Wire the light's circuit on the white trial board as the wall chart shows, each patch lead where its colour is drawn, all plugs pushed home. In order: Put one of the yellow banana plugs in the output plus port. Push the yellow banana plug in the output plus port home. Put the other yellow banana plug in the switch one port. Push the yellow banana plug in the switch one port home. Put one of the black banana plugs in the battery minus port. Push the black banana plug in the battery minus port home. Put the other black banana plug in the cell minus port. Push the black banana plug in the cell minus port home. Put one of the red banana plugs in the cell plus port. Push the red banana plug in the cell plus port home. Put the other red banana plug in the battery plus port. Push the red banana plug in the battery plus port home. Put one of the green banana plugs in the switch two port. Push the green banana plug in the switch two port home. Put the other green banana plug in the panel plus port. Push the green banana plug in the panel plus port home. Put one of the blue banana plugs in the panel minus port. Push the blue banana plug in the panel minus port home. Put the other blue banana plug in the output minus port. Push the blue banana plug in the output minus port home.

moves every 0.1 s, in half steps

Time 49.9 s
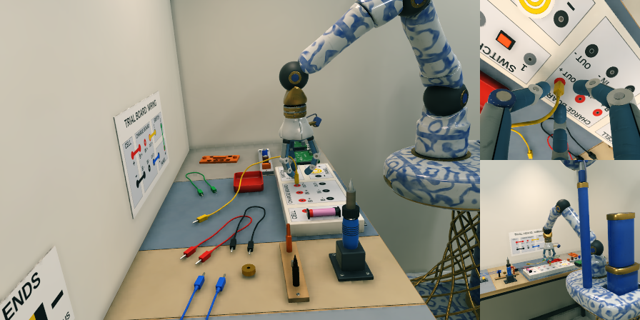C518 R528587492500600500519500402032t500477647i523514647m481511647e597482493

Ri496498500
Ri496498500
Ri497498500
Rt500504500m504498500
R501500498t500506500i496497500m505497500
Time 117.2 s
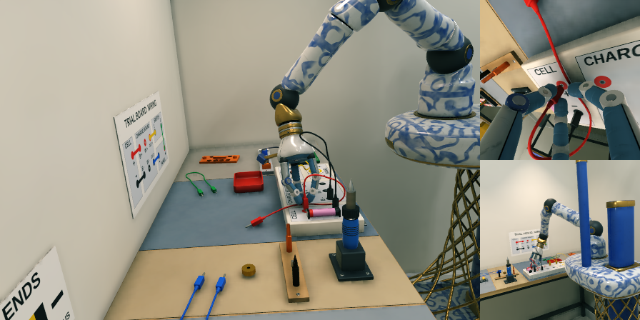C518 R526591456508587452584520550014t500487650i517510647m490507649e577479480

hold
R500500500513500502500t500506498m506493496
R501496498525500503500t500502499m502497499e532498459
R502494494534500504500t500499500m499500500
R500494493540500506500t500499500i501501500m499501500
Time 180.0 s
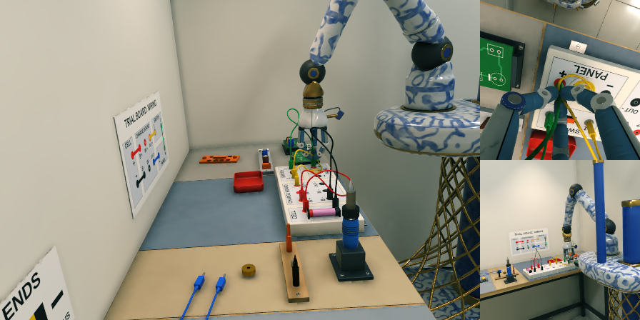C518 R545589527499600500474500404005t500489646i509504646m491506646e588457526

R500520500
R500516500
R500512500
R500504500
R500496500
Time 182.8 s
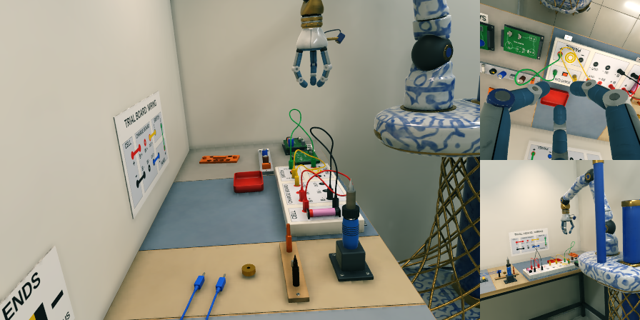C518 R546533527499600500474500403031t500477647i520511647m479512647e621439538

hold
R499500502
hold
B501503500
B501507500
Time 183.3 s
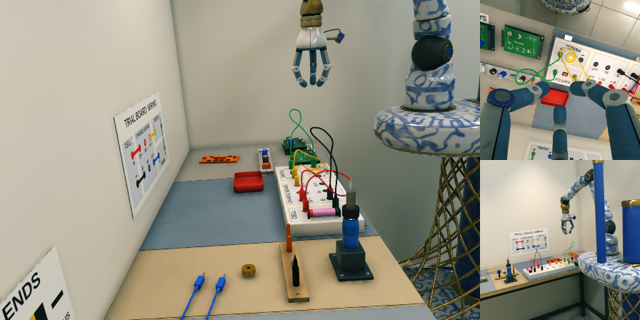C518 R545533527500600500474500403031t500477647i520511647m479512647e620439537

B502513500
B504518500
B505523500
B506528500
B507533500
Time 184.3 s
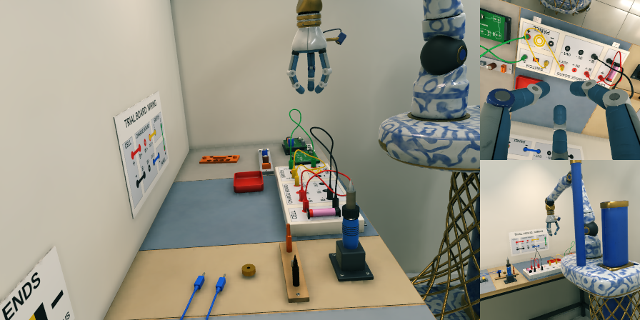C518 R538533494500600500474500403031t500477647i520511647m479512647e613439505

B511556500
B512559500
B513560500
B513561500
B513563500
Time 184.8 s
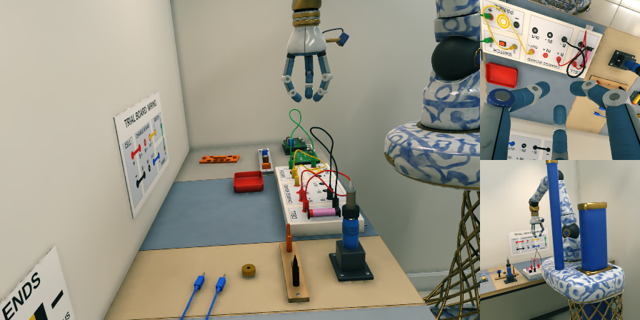C518 R531533464500600500474500403031t500477647i520511647m479512647e606439475

R501498498 B513564499
B514564500
B514564500
B513563500
B513562500
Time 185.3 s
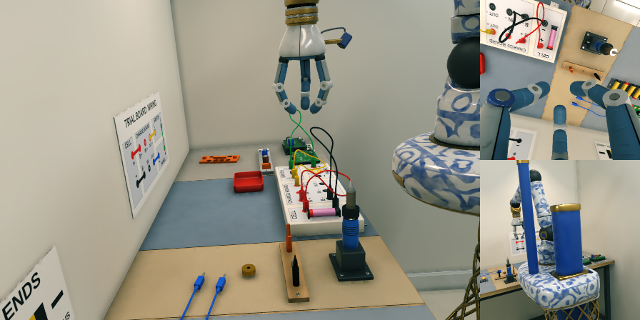C518 R523533430500600500474500403031t500477647i520511647m479512647e598439441

B512561500
B512559500
B512556500
B512553500
B511550500
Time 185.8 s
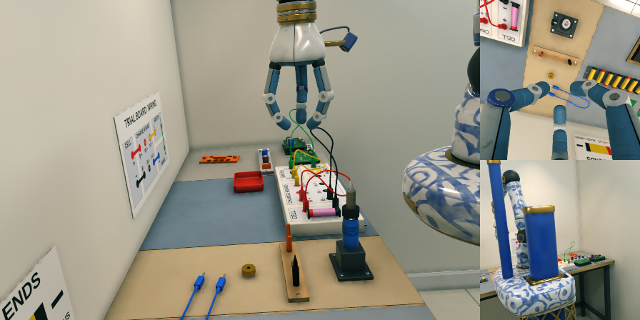C518 R517533400500600500474500403031t500477647i520511647m479512647e591439411

B510547500
B509543500
B508539499
B507534500
B506530500
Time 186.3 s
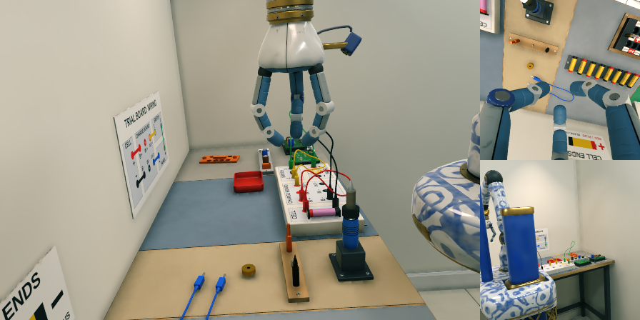C518 R512533379500600500474500403031t500477647i520511647m479512647e586439390

B505525500
B504520500
B503514500
B502509500
hold
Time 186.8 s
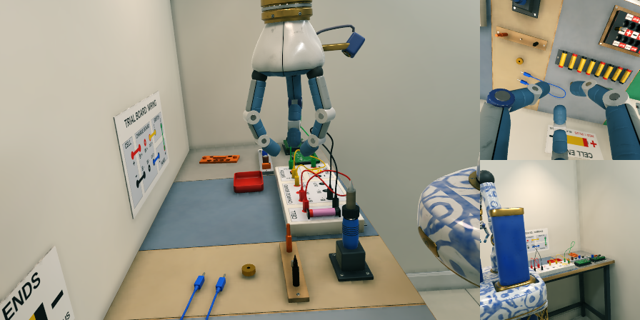C518 R509533369500600500474500403031t500477647i520511647m479512647e584439380

hold
hold
R485520511507484497500
R468540521513466495500
R455554529517448490500
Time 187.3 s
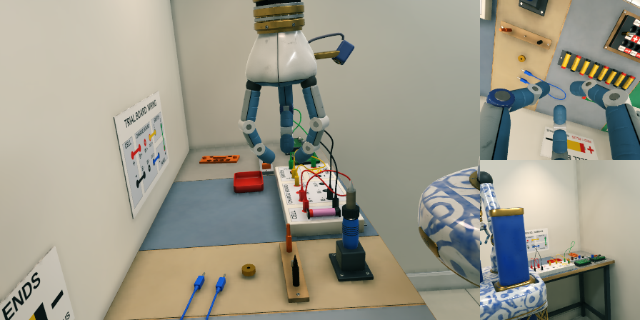C518 R506536371501600504485505401031t500477647i520511647m479512647e579440377

R451558534521438488500
R453560535522432483500
R454558534521430481500
R455554532522430476500
R456552530521432473500
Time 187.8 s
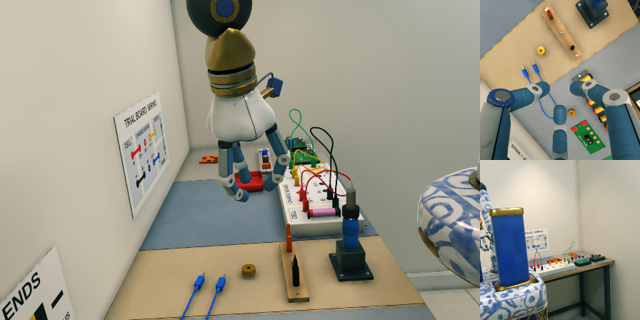C518 R495551381509596526545519413031t500477647i520511647m479512647e559451371

R459554530518432471500
R459554530518434468500
R460554528517434466500
R462558527518436461500e441570480
R464562526514438459500e441578480
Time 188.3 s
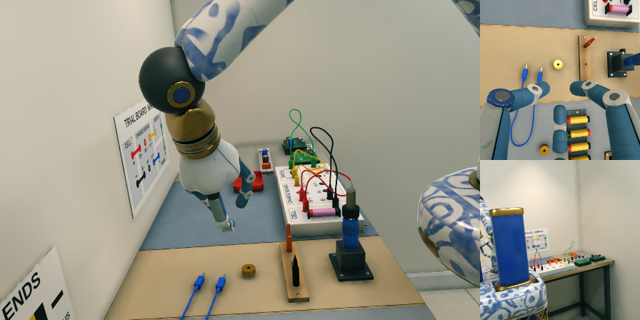C518 R484566389516586548590507457031t500477647i520511647m479512647e542467367

R465568525514440456500
R468574524514444453500
R471582521512448455500
R477588515508460464500
R486588510506472475500
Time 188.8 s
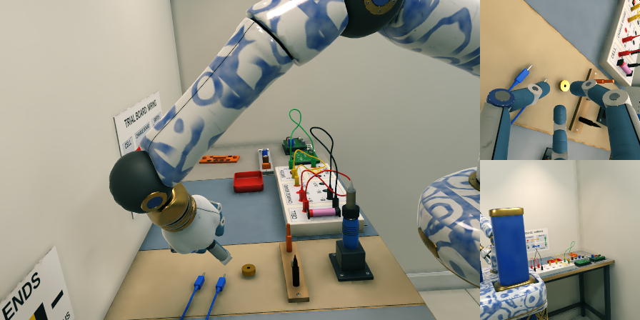C518 R477586395522573565595470501031t500477647i520511647m479512647e528492364

R492576504502486487500
R497556500
R500530500
hold
hold
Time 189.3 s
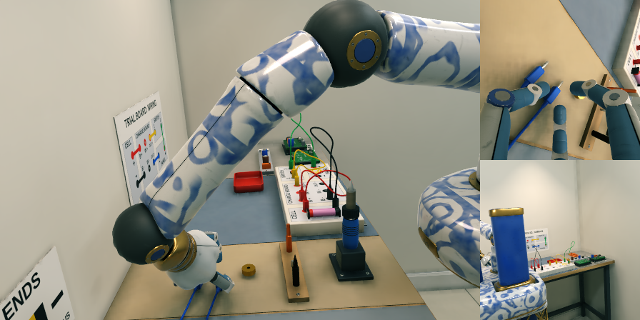C518 R476598396522571567593464507031t500477647i520511647m479512647e525503364

R500500500
Rt500503500i497499500m503498500
R503502502500498500500t500504499i495498498m505497498
R506506502500498497500t500511496i487492494m514492494
R509508501t500502499i497498499m503498499
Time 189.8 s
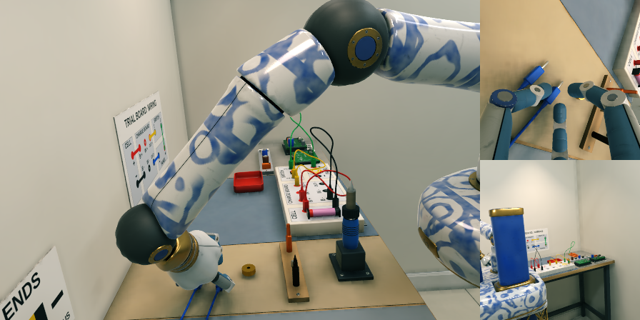C518 R476598396522571567593464507020t500481645i515509645m485508645e525503364

R508510503500498497500t500506497i492495496m508495496
R505508503t500496502i506503503m494504503
R502510501i505503503
R500510500
R500510500t500498501
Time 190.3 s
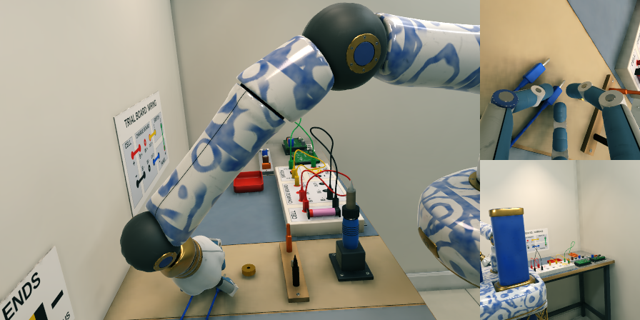C518 R477601396522571567592463508022t500481646i516509646m484509646e524504364

R500510500
R500512500
R500512500
R500500500
hold
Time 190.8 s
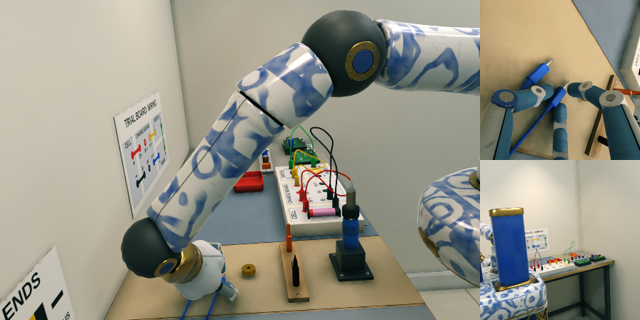C518 R477603396522571567593463508022t500482646i517510647m483510646e524505364

Rt500498501
Rt500498501
hold
Rt500498501
Rm505497500
R500500500t500513500m509495500
Rt500512501m508495500
hold
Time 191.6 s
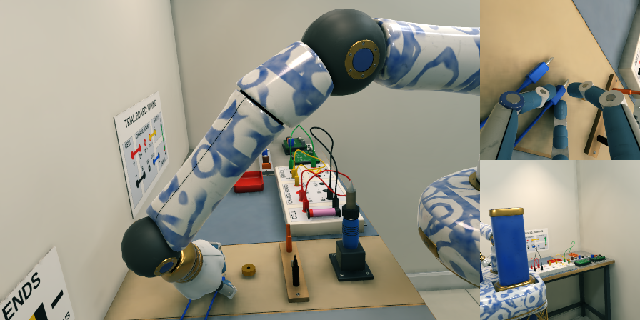C518 R477603396522571567593463508015t500487648i517510647m488509648e524505364

Rt500506499m507494498
Rt500505499m510490496
Rm510489495
hold
Rt500507497m508490495
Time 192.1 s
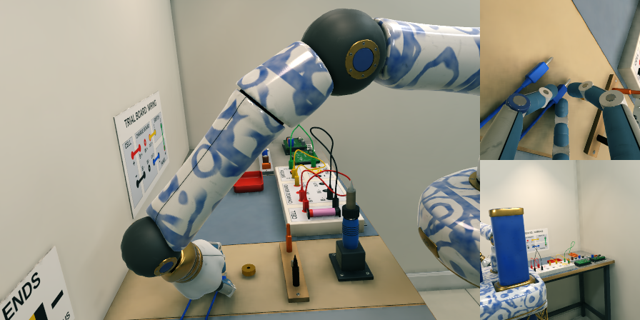C518 R477603396522571567593463508014t500488650i517510647m490508649e524505364

Rm507490496
hold
hold
R504470501
R506436502500502503500
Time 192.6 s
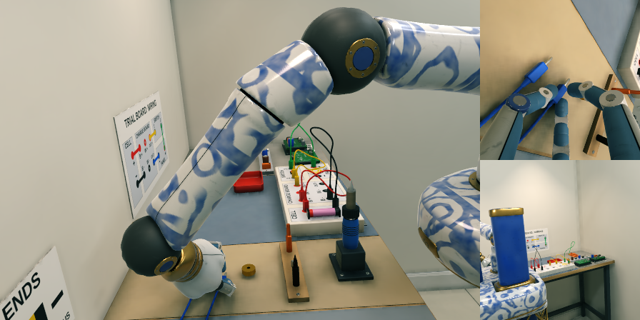C518 R477601396522571567593463508014t500488649i517510647m489509649e525503364

R509402504501508513500
R511382505504512522500
R513372506506514526500
R514372512505516528500
R514378529504520530500
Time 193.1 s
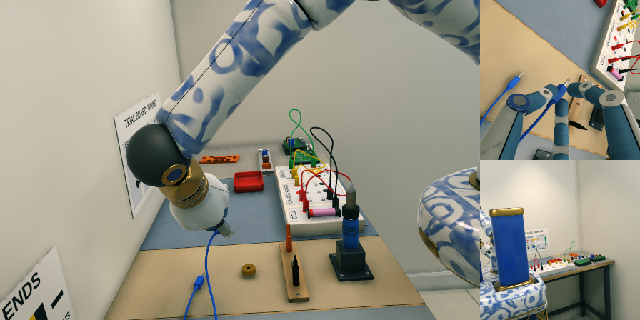C518 R480571398515573567598481498014t500488649i517510647m489509649e535477365

R514386549502520531500
R513406578503522534500e556426525
R513428600502522536500
R512456614501522537500
R511476623499524539500
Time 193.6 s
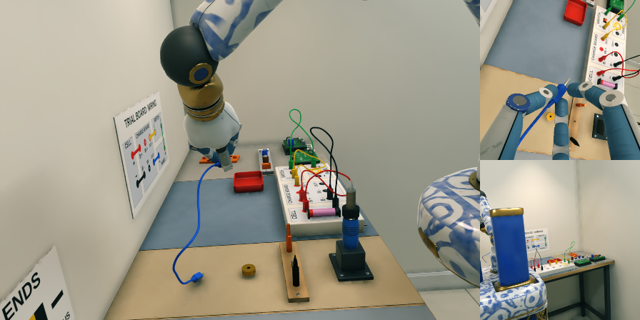C518 R483550419504575566597513479014t500488649i517510647m489509649e549458373

R509492626499524539500
R509498626498524540500
R510502625497526542500
R510502625494526543500
R509502626494526543500e497500539
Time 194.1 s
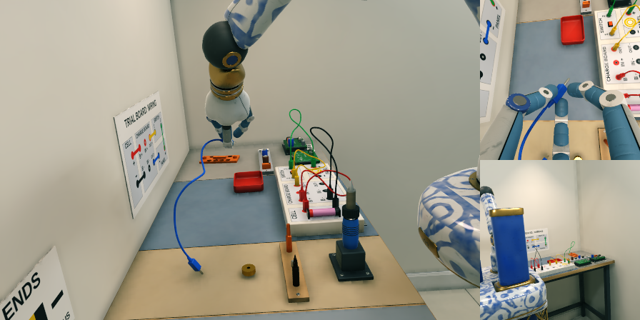C518 R485549452492576564579545457014t500488649i517510647m489509649e551455384

R509500626493526541500e494504543
R510502625492526543500
R509502626489524544500
R507502625487524542500
R509502626487526542500
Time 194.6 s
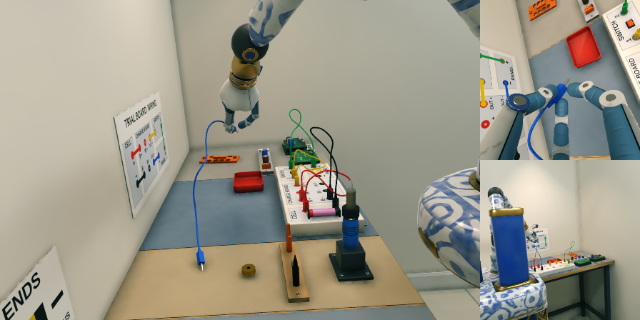C518 R487549484478576561545563437014t500488649i517510647m489509649e550456400

R511504626487526540500
R520506624485524538500
R538512615484522540500
R562522600482522539500
R587532567482522536500
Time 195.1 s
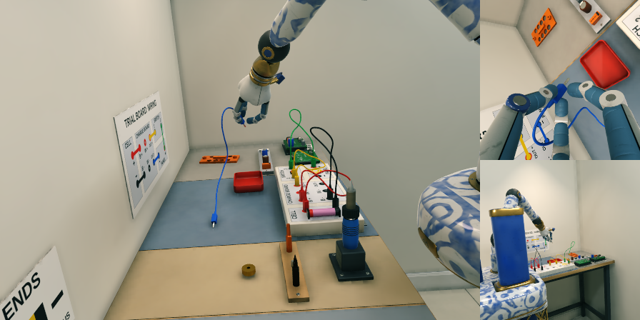C518 R495552515465574557507563422014t500488649i517510647m489509649e559460426

R606540531483520534500
R611540495482518532500
R608540476482518529500
R599538467483516524500
R593538465484514523500
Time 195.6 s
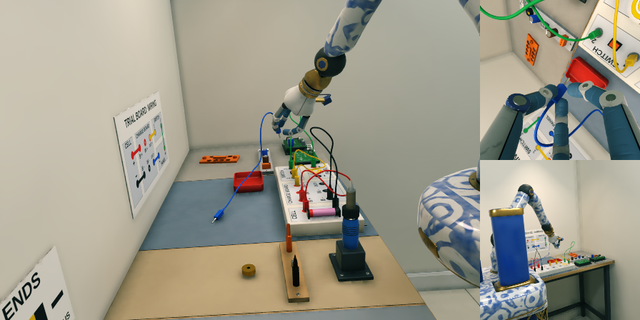C518 R522562514455572553477548415014t500488649i517510647m490509649e583456438

R584536468486512520500e588502531
R577538471487510518500e582508529
R569538475488508514500e571514528
R561540477489506512500e560518526
R551542480490506510500
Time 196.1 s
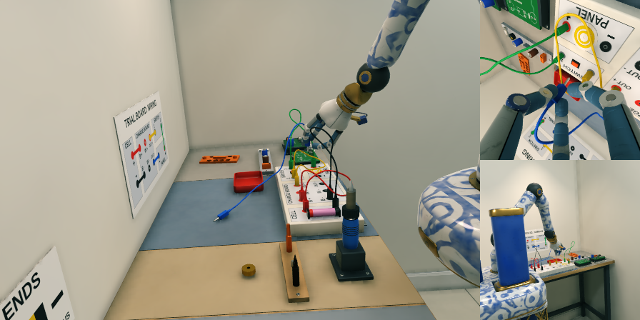C518 R542572507449570550462534414014t500488649i517510647m490509649e602458445

R540544484491506509500
R524544490
R512544496
R506540499
R503532500
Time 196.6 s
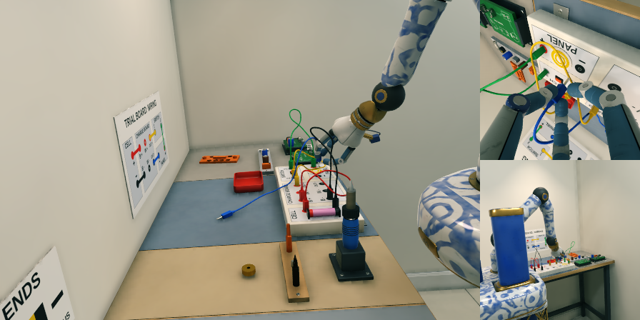C518 R548583505448570549459530414014t500488649i517510647m490509649e605465451

R500518500
R500506500
hold
hold
R500502500500500503500
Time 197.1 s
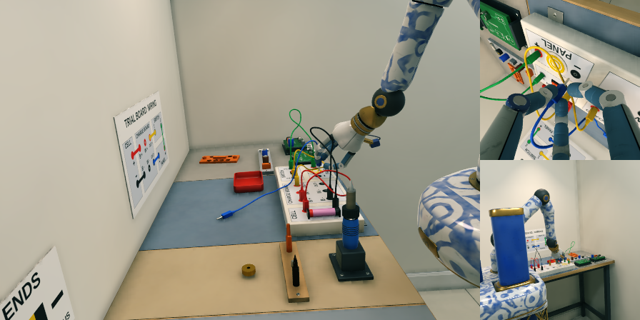C518 R548585505448570549459530414014t500488649i517510647m490509649e605466453

R502506497498500506500
R503508495497500508500
R505508496497500508500e534518511
R502510497497500508500e528518512
R500510500e513514509
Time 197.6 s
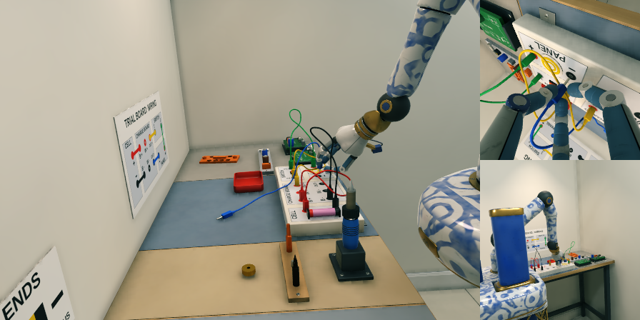C518 R549588504443567548457525413014t500488649i517510647m490509649e610470455

R496510499
R494508501
R496504502
R496504502
R497506500498500496500
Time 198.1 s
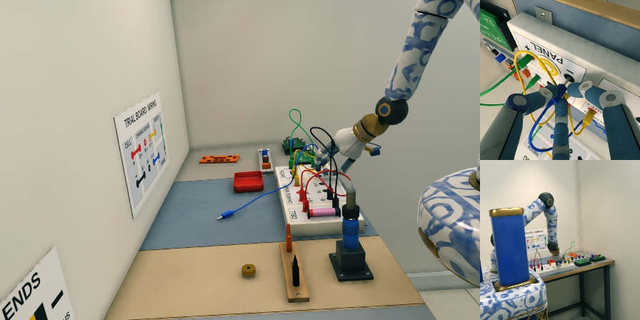C518 R547590504443567547457525413014t500488649i517510647m490509649e610472457

R500506500493500493500
R500506500488500486500
R499506502482500480500
R496506502479500478500
R496506502479500478500
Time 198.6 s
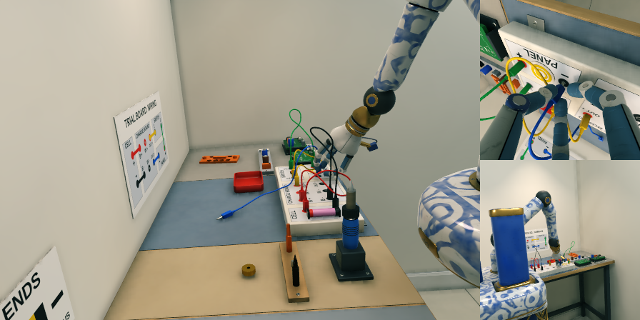C518 R547591504454581537460519410014t500488650i517510647m489508649e605469455

R499504502484500481500
hold
hold
hold
R499500502493500490500t500504499m504495498
